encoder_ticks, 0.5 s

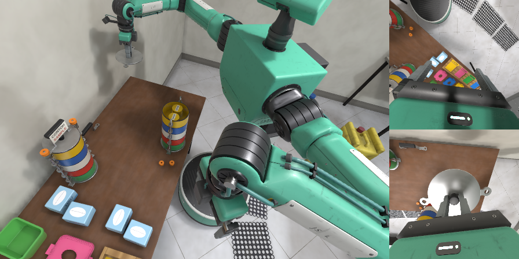R joints 94 75 -88 110 -88 94 53, 519 -441 1161, 1 0 -100, -31 -95 0, 24. L joints 154 76 -129 120 113 -103 42, 426 406 1314, 1 1 -100, 0 100 1, 110. Torso joints 775. Base. Camera 556 511 1747, -29 -56 -78, -94 30 13
3114,2906,1042,3301,1045,3112,2647,24,3796,2911,579,3415,3329,878,2524,110,775,0,0,2048

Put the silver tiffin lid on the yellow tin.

3113,2897,1040,3290,1046,3114,2646,17,3789,2905,577,3405,3327,883,2517,110,775,-17,-116,2203
